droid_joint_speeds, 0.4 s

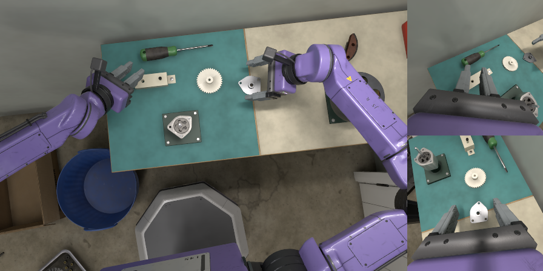R joints 121 73 50 100 113 69 -85, 516 -288 67, 14 60 -79, 97 -24 -1, 80. L joints 114 35 62 107 63 33 37, 584 4 109, 55 -53 -65, -69 -72 1, 24. Torso joints 688. Camera 320 -127 930, 9 -1 -100, -19 -98 -1

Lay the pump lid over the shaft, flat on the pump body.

[-0.03, -0.01, 0.00, -0.01, 0.02, -0.03, -0.01, 0.15, 0.00, 0.00, 0.00, 0.00, 0.00, 0.00, 0.00, 0.74, 0.000]
